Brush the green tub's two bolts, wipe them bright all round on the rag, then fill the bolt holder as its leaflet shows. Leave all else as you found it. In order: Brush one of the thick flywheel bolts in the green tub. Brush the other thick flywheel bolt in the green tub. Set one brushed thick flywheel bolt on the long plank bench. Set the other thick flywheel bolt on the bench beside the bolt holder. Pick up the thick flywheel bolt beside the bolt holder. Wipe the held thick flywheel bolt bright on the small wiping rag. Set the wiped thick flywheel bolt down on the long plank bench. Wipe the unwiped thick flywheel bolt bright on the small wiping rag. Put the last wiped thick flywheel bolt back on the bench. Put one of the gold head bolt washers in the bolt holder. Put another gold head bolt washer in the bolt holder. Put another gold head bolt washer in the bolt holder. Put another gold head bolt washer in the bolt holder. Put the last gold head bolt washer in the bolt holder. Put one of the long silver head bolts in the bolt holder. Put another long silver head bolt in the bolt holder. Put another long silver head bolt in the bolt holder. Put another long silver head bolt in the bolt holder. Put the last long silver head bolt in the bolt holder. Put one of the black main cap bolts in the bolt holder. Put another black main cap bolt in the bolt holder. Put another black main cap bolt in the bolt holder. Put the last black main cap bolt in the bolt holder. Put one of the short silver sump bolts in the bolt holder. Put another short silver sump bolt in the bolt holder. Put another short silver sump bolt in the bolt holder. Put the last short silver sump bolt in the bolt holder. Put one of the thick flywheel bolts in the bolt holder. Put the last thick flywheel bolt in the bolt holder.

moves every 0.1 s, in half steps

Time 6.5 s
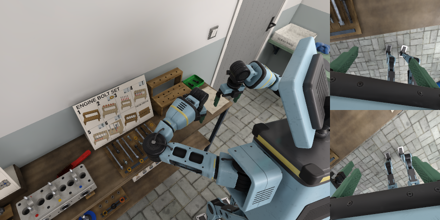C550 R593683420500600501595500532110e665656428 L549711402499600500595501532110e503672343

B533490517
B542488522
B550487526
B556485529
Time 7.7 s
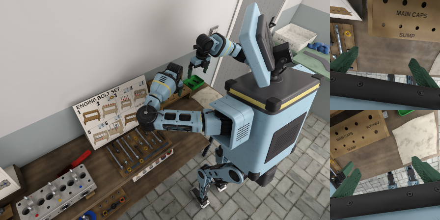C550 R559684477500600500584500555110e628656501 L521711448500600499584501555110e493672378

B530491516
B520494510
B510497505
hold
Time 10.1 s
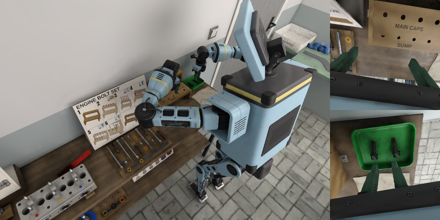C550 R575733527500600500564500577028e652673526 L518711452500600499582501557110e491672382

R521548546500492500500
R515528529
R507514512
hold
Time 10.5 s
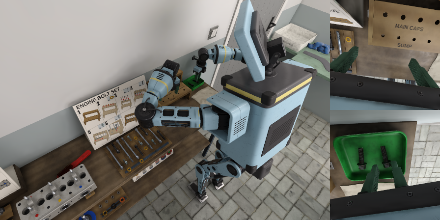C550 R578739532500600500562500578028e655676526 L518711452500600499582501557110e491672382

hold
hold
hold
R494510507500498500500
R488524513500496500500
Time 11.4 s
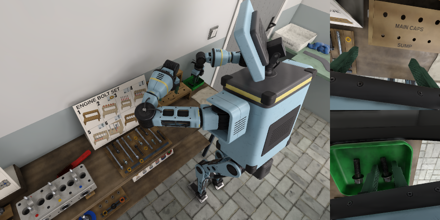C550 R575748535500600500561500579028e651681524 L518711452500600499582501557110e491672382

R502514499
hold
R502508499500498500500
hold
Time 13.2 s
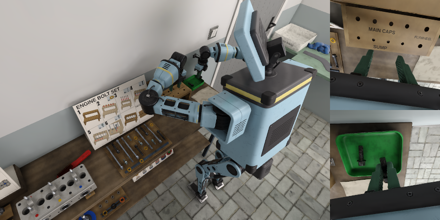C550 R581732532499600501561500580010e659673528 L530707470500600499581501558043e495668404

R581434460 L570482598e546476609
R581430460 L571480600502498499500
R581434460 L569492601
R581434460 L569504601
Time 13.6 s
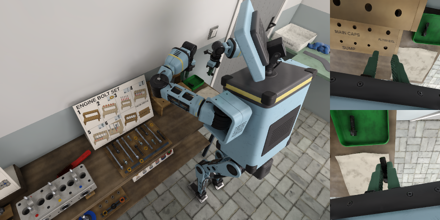C550 R598718524499600501561500580010e676667531 L546704492500600499581501559028e507664428

R577436461497500499500 L565530596502498499500
R571442466 L559556587
R551456475 L550582573
R531472485 L542596561e562536541
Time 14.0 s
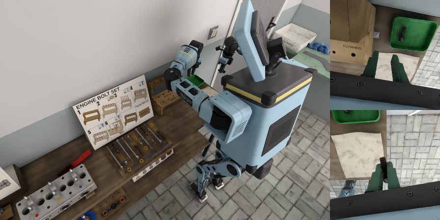C550 R613705516499600501561500580010e689662530 L559715511500600499580501560028e524668443

R514488491 L534604553503498501500
L531598548
L523576534
L512548521502500499500
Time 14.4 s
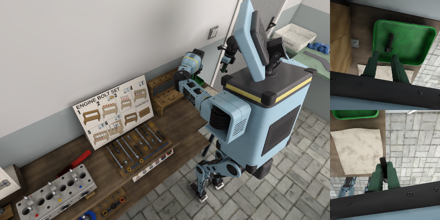C550 R615704515499600500561500580010e691662530 L566735521499600499580501561028e537676450

L503524509
hold
L500502500
hold
L500502500
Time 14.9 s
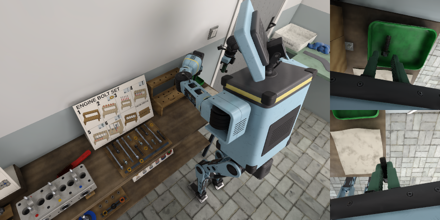C550 R615704515499600500561500580010e691662530 L566738522500600500580500560028e539678451

L498512505
L495526510
L495538510
L496544508
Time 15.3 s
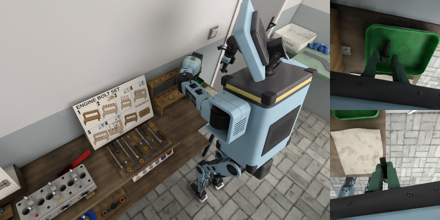C550 R615704515499600500561500580010e691662530 L566743524500600500580500560028e541680451

L499540503
L500528500502498499500
L501514497
L499504498500500500500
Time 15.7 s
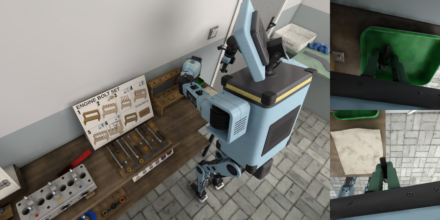C550 R615704515499600500561500580010e691662530 L566749524500600500579500561028e543683451

hold
hold
L501504502
L500506500
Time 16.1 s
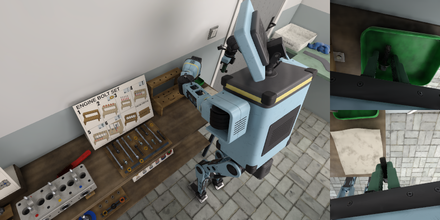C550 R615704515499600500561500580010e691662530 L565749524500600500579500561028e543683451

L500506500
hold
hold
L499500503
L497498503500500500472
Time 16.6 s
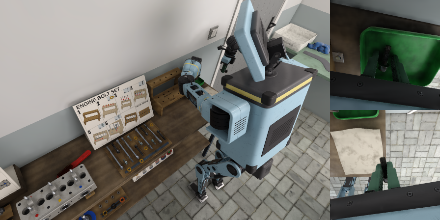C550 R615704515499600500561500580010e691662530 L565750524500600500579500561028e544683451

hold
hold
hold
hold
hold
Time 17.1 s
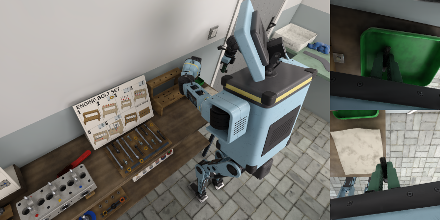C550 R615704515499600500561500580010e691662530 L565750525500600500579500561010e544683451

L500482500
L499460498
L497432492499500498500
R500500500 L495412481497498497500
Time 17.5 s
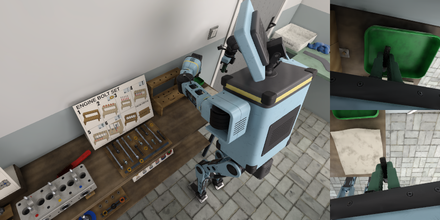C550 R615704515499600500561501580010e691662530 L565741524500600500579500561010e540680451

L490396466494498496500
L485392452492496495500e444454480
L484390444492496495500e445452478
L483390442491496493500e451454475
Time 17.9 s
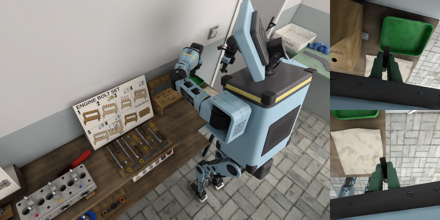C550 R615704515499600500561501580010e691662530 L562718515504600497578499563010e529670447

L482392440491496493500e452442473
L480398435488496491500e450428467
Re500492500 L477412421486494490500e444418452
L474428405485492488500e439434437
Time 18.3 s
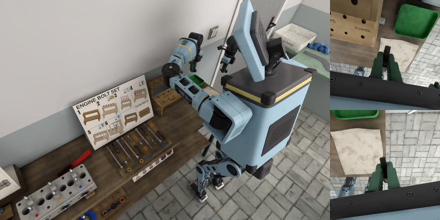C550 R615704515499600500561501580010e691661530 L558696500510599490575499566010e517656439

L470450394484492487500e434454424
L470474394484492487500e438478425
L477490419485492488500e455498440
L486494450491496493500
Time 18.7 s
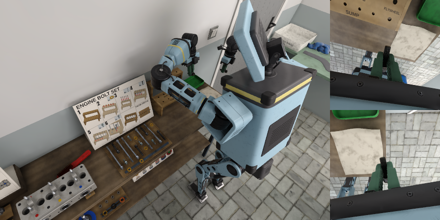C550 R615704515499600500561500580010e691661530 L552689479520596482571499571010e504650423

L494500477494498496500
hold
hold
L500500500
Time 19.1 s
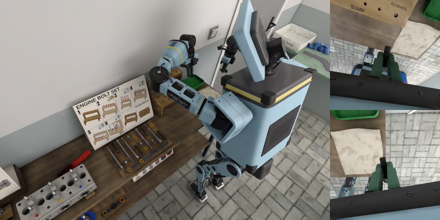C550 R615704515499600500561500580010e691661530 L551689476522595479570500571010e503650421

hold
B500501500
B500503500
B500504501
B500506501
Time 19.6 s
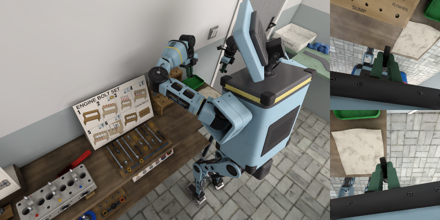C550 R614704515499600500560501580010e690661530 L550689475522595479570500571010e502650421

B500508502
B500510502
B499512502
B499514502
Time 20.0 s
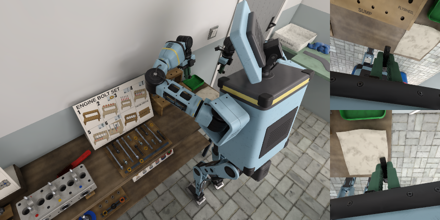C550 R609704512499600500560501580010e686661528 L546689472522595479570500572010e499650417

B500515503
B500516503
B500518503
B500520504
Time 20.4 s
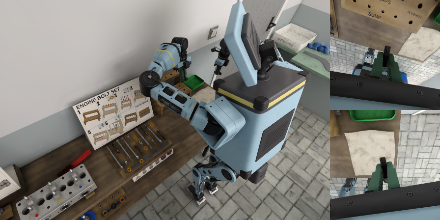C550 R602704507499600500559501581010e679661524 L539689467522595480569500572010e493650412

B500522504
B500523504
B499525505
B499526505
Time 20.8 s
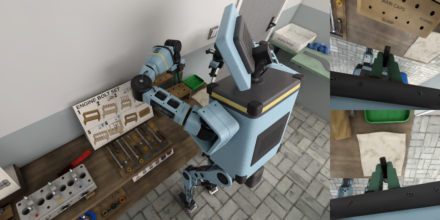C550 R592704501499600500558501581010e669661519 L530689460522595480568500573010e484650404

B500527505
B500529505
B499530506
B499531506
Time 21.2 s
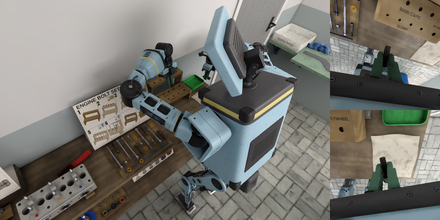C550 R580704493499600500557501582010e656661512 L518689451523595480567500574010e474650395

B500532506
B500533506
B499534507
B499535507
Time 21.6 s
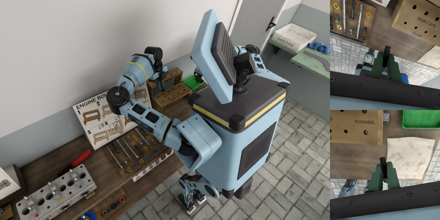C550 R566704483499600500555501584010e642661504 L505689440523595481565500576010e462650383

B500536507
B500537506
B499538507
B499539507
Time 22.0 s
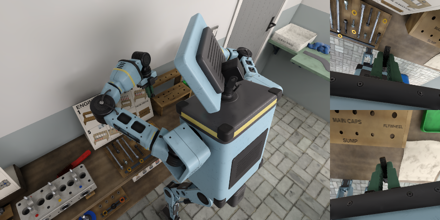C550 R551704472499600500553501585010e627661495 L491689428523595481564500577010e449650370

B499539507
B499539507
B499539508
B500540508
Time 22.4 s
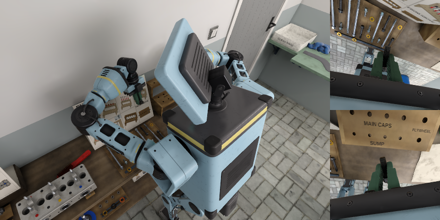C550 R535704460499600500551501586010e611661485 L477689414524595482562500579010e436650356

B500540507
B499540507
B499541508
B499541508
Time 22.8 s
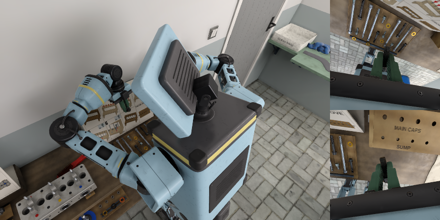C550 R520704448499600500549501587010e594661474 L462689400524595482560500580010e423650341

B499540507
B500540507
B500540508
B499539508
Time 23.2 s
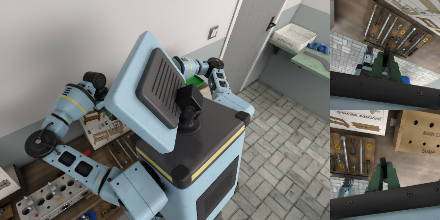C550 R504704435499600500547500588010e578661463 L447689386525595483558500581010e410650326

B499539507
B499539507
B499538507
B500537507
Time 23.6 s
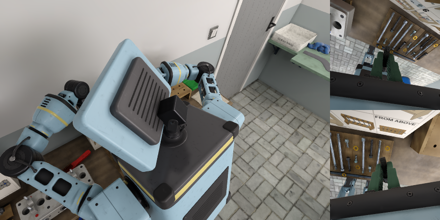C550 R490704422499600500545500589010e563661452 L434689372525595484556499583010e398650311

B500537507
B499536507
B499535506
B500534506
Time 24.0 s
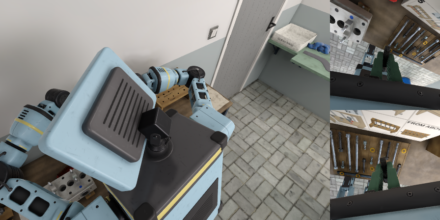C550 R477704410499600500544500590010e549661441 L422689359525595484555499584010e387650297

B500533506
B499531506
B499530506
B500529506
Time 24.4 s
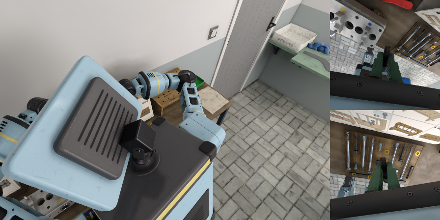C550 R465704399499600500542500591010e537661431 L412689347526595485553500585010e377650285

B500528505
B500527505
B499526505
B499524505
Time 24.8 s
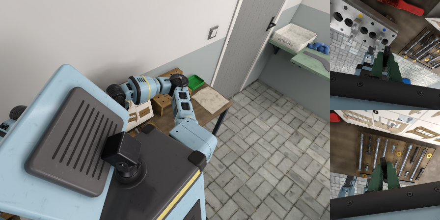C550 R456704390499600500540500591010e527661423 L403689337526595485552499586010e369650274

B500522504
B500521504
B500520503
B500518503
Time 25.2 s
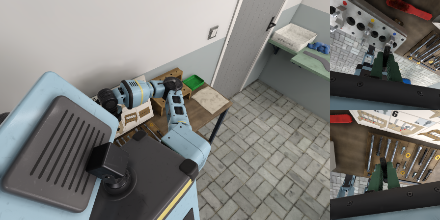C550 R448704383499600500539500592010e519661416 L396689329526595485551499586010e363650265

B500516503
B500514503
B500512502
B499511502
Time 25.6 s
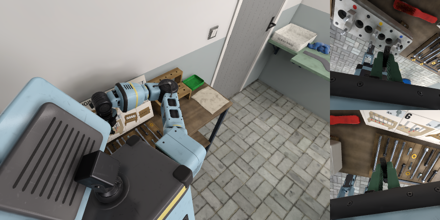C550 R444704378499600500539500592010e514661412 L392689324526595485550499587010e359650259

B499509502
B500507501
B500505501
B500504501
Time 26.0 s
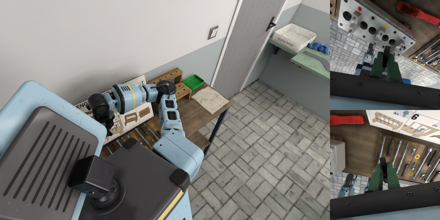C550 R441704375499600500538500592010e511661409 L390689321526595486550499587010e357650256

hold
hold
hold
L501502502
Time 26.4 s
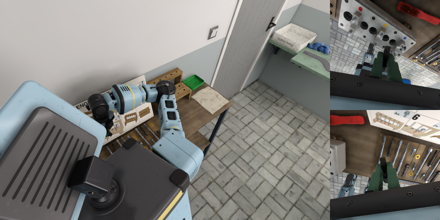C550 R441704375499600500538500592010e511661409 L390689321526595486550500587010e357650256

L498512505
L495526508500502500500
L490548519
L487570528499504498500
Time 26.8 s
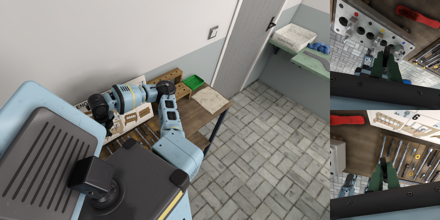C550 R441704375499600500538500592010e511661409 L388697324526595485551500586010e357653257

L485586533499504498500
L483592536500504500500
L481596537500504500500e514540531
L481596535500504500500
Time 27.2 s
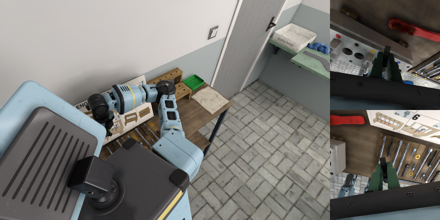C550 R441704375499600500538500592010e511661409 L384717332527595483554500584010e360663264

L483588534500504500500
L486578531500504500500
L489556523500504500500
L494534513
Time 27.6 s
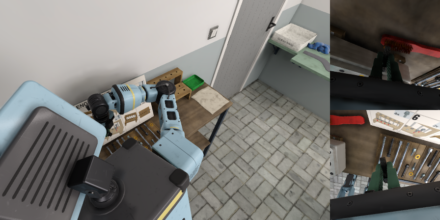C550 R441704375499600500538500592010e511661409 L381732338527595481557500582010e364672271

L498516505
hold
hold
L511504502
